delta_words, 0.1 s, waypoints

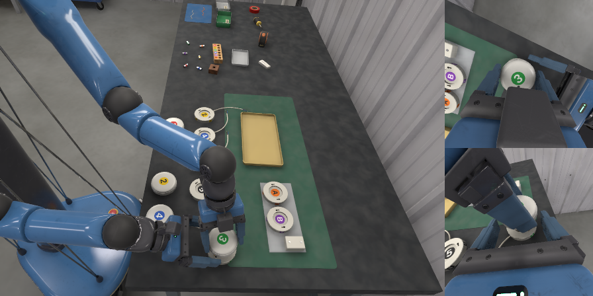R 33 680 273, 93 37 7, 7 1 -100, 87. L 55 657 269, 13 93 -33, -97 4 -24, 74. Camera 729, 6 76 65, 100 -8 0

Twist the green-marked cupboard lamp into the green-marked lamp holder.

R right 17 down 23 away 2 tipaway 0 L right 1 down 25 away 1 cw 1 close 10
